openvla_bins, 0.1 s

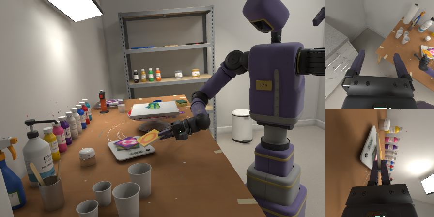R -5 113 985, -93 33 14, -36 -88 -32, 6. L 405 -212 556, -69 64 -33, -54 -16 83, 68. Camera 448, -8 -96 -25

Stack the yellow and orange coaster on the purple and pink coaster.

113 127 136 132 138 128 0 128 128 128 128 128 128 255
